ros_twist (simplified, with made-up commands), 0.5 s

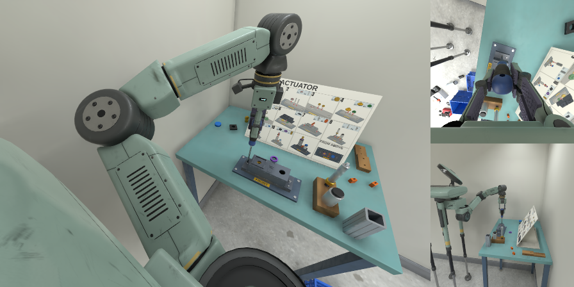R 612 138 203, 0 0 -100, 96 29 0, 31. Base. Camera 226 45 486, 62 40 -68, 54 -84 0

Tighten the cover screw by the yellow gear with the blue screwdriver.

twist: {linear: {x: 0.000, y: -0.003, z: -0.006}, angular: {x: 0.00, y: -0.01, z: -1.33}}
gripper: {position: 0.000}
cmd_vel: {linear: {x: 0.000, y: 0.000}, angular: {z: 0.000}}
